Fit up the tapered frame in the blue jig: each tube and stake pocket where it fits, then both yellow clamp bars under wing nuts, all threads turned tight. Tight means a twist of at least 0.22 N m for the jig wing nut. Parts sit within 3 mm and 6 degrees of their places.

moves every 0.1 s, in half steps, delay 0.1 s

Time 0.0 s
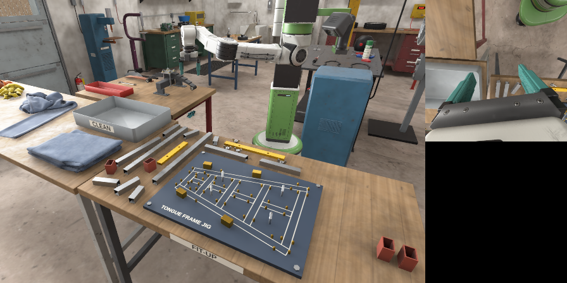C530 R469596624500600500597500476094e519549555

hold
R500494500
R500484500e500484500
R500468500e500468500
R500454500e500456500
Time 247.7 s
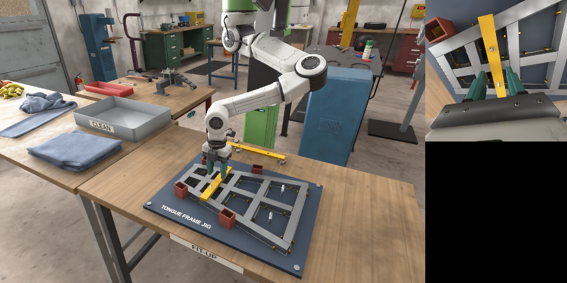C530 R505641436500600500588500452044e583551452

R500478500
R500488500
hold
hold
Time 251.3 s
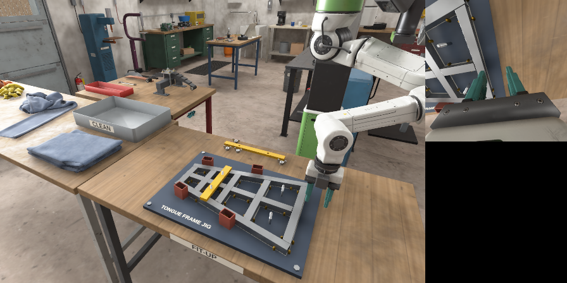C530 R582637393500600500587500451044e665551409

B499549500
B499545499
B500542499
B500538500
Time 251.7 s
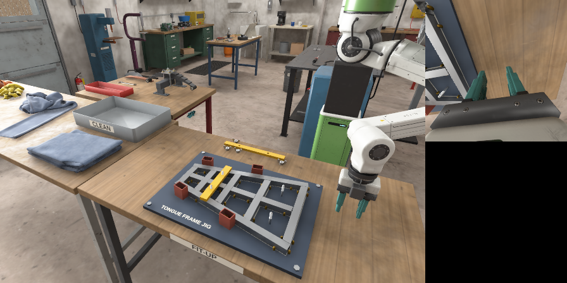C530 R604637381500600500587500451044e683551398

B500534500
B500530500
B500525500
B500520500
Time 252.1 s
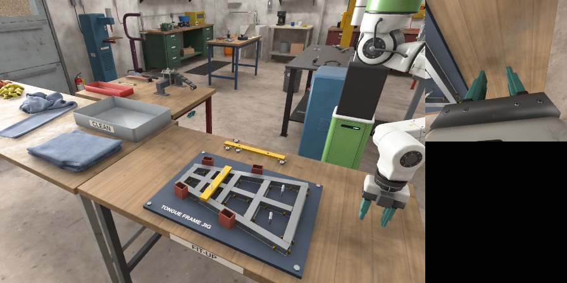C530 R615637374500600500587500451044e696551391

B500515500
B500509500
B500504500
hold
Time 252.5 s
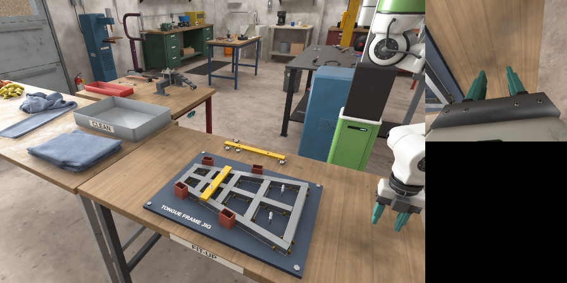C530 R623637370500600500587500451044e702551387

hold
R493500510500496500500
R483500522500492500500
R467500542500484500500
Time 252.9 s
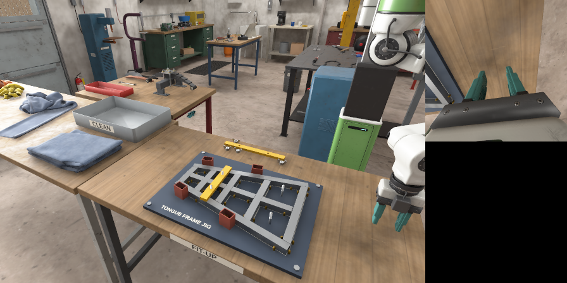C530 R622637370500600500588500452044e702552387

R453500561500476500500
R444500579500470500500e463550491
R439500588500468500500e454560493
R438500592500468500500e446564493
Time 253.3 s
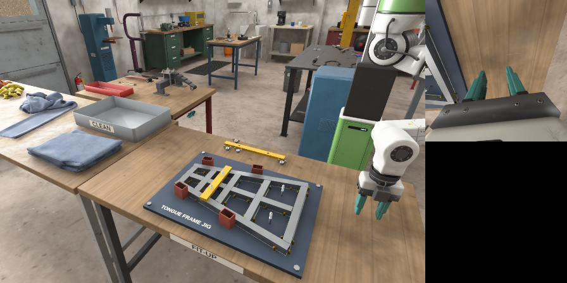C530 R615637380500600500593500464044e697558385

R440500593500466500500e439564495
R442502593500466500500e434568499
R442502593500468500500e429568502
R444502594500468500500e422570509
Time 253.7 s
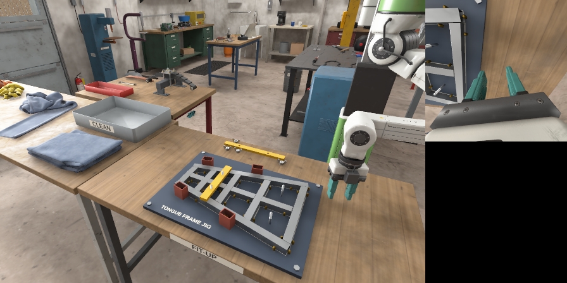C530 R601637401500600500599500489044e685572384

R447500597500468500500e419570514
R449500598500468500500e410552507
R449500598500468500500e397520489
R451500598500468500500e389508489
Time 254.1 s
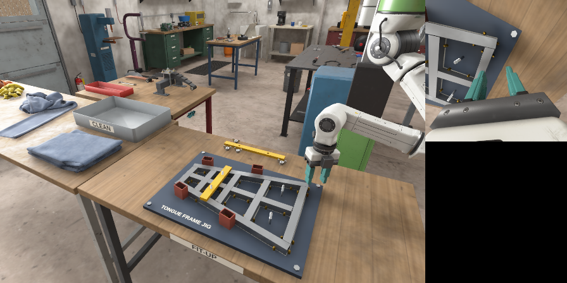C530 R590637421500600500599500512044e667585386

R452500601502466501500e383504493
R454500601502466501500e379502500
R456500600500468500500e378502512
R458500602500468500500e375496520
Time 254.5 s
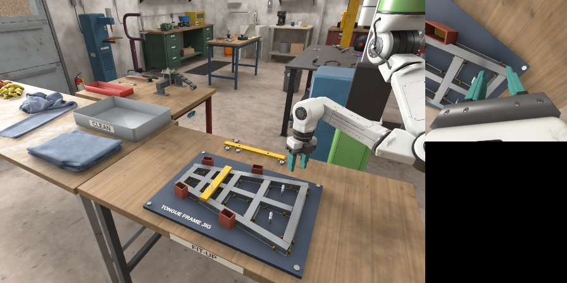C530 R581638439500600500595500532044e643586385

R462502603500468500500e378498531
R462500603501468502500e382498541
R464500604501466502500e387498551
R465500605502466501500e393496561
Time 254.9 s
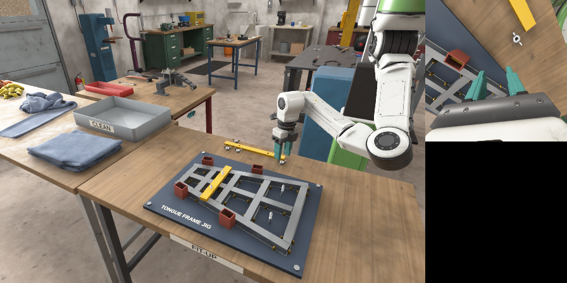C530 R571638463501600500583500555044e617586391

R469500606500468500500e395492567
R471502606500468500500e407500577
R472502604500468500500e414494579
R473504600502468501500e430502582
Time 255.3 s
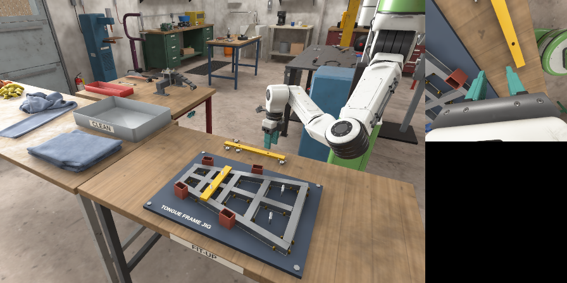C530 R564638484501600499568500573044e595585405

R478508591501470502500
R485514573501476502500
R489514551500484500500
R494512527500492500500
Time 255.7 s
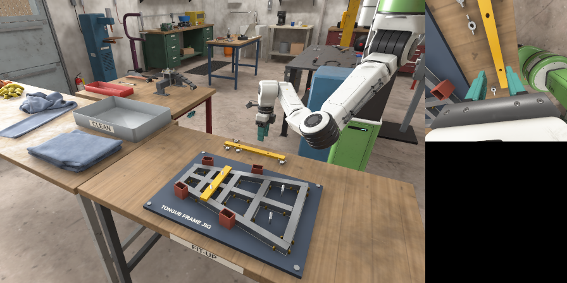C530 R560640503500600500552500586044e584587421

R497508510
hold
R500502500
hold
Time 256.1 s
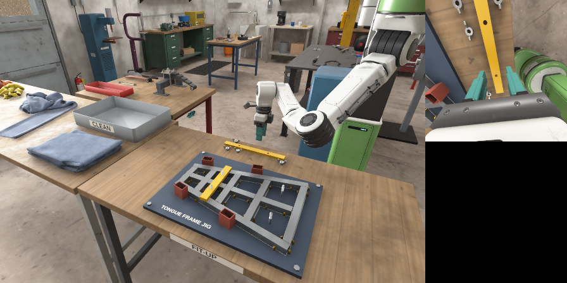C530 R559642506500600500548500587044e583589425

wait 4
R502500499
hold
hold
hold
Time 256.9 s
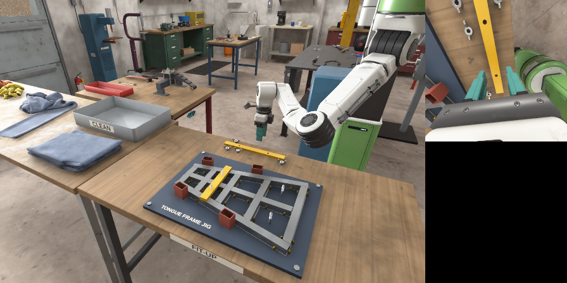C530 R559642506500600500549500587044e583589424

R493508502
R484518504
R475538507
R469554508
R473562507
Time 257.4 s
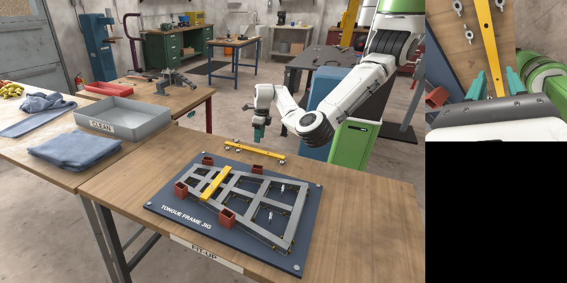C530 R556646507500600500549500587044e583589426

R482560503
R493552502
R498540501
R500522500
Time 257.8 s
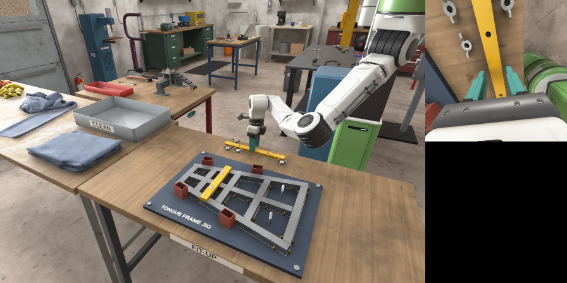C530 R552657508500600500549500587044e584592429

R500508500
hold
R500500500
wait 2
R500500500500500500460
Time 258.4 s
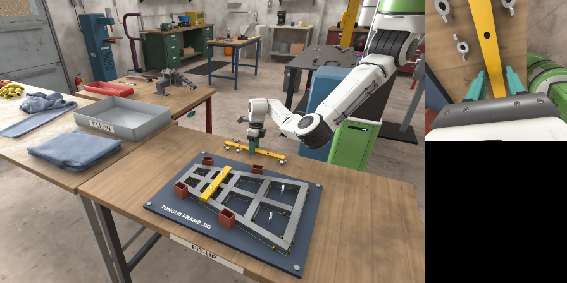C530 R552662508500600500549500587044e584593430

R500500500500500500460
R500498500500500500460
R500498500500500500460
hold
hold
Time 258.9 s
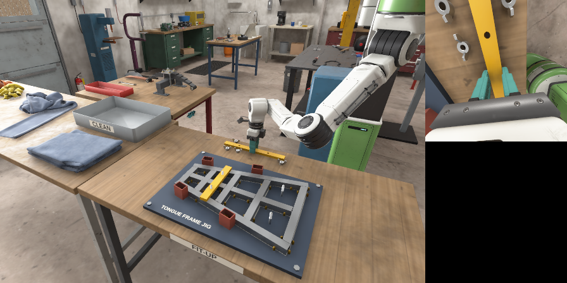C530 R552661508500600500549500587028e584593430

R500492500
R500480500
R501454498
R499424496
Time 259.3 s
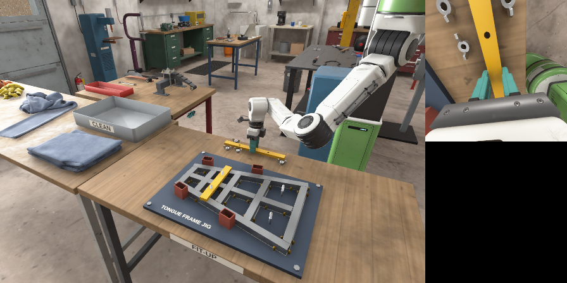C530 R552660508500600500549500587028e584593429

R501402482502492501500
R501398461502482501500
R503418438500472500500
R501452423500466500500e527482435
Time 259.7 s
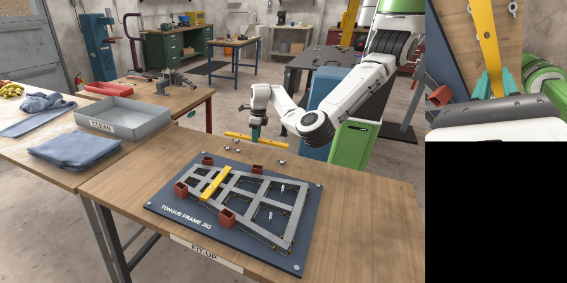C530 R553641502500600501541500591028e583588424

R504480414500462500500e536480427
R505492410500460500500e545488430
R505494412498460499500
R505496412500460500500
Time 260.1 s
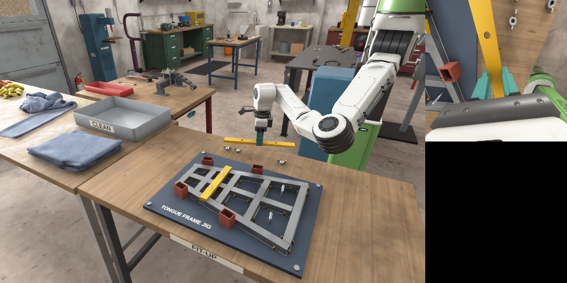C530 R553638485500600500515500599028e590585410

R505496412500462500500
R505496412500462500500
R504494414498460499500
R504494414500460500500
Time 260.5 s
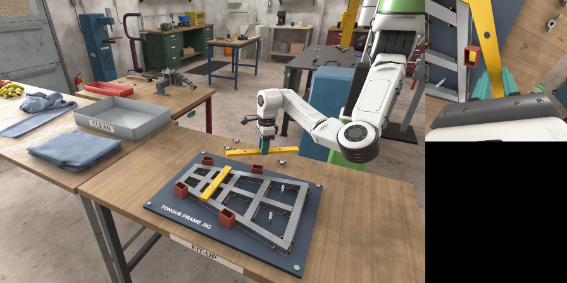C530 R554638466500600500486500599028e603586398

R505494412500462500500
R505496412500462500500
R505496412498462499500
R504496414498462499500
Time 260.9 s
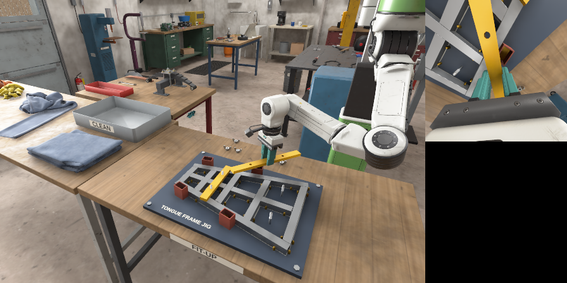C530 R555638450500600501462499593028e617586391

R504494414500460500500
R505494412500460500500
R505494412500460500500e553504490
R505496412500462500500
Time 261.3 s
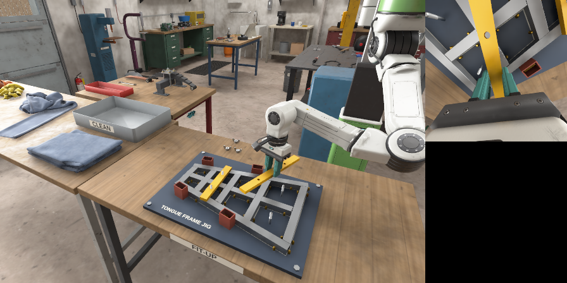C530 R556638430500600500435500576028e628586386

R504498416500462500500
R503502420498464499500
R503510432498470499500
R502516449500478500500
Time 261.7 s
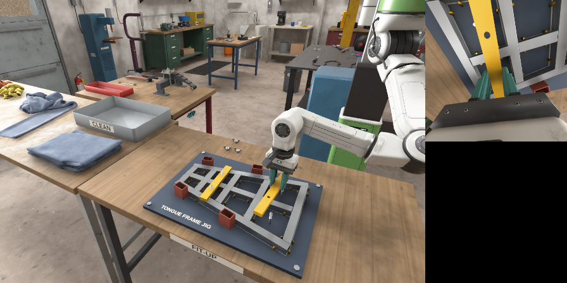C530 R557639413500600500417500555028e637586385

R503516470499486502500
R502508486
R501502496
R500496500500500500500
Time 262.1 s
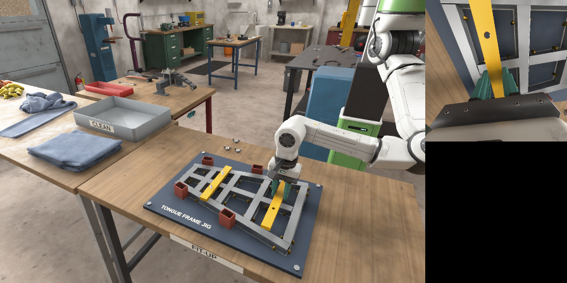C530 R558643407500600500412500548028e641587386

hold
R499494502
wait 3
R497500503
R492506506
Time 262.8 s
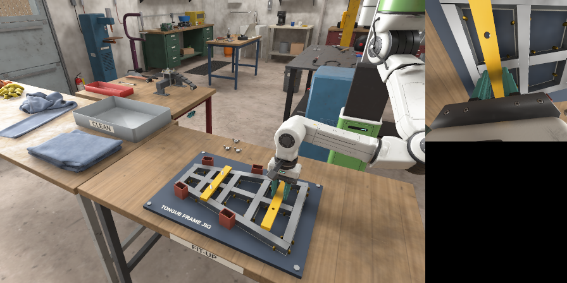C530 R557643407500600500412500548028e641587386

R494508507
R498504501
R500504500
R500508500
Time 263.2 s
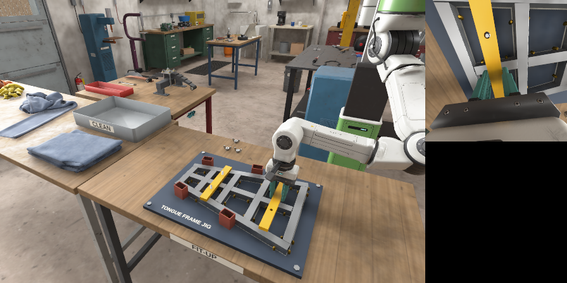C530 R556645408500600500412500548028e640588386

R500514500
R500516500
R500516500
R500514500
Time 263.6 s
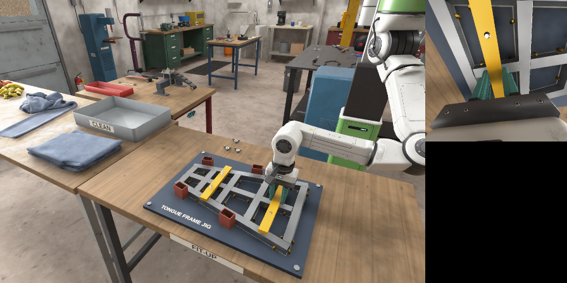C530 R556649408500600500412500548028e640589387

R500510500
hold
R500498500
hold
hold
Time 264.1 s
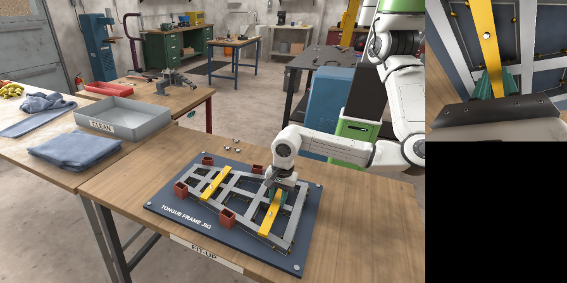C530 R556652408500600500412500548028e640590388

R500502500500500500516
hold
hold
hold
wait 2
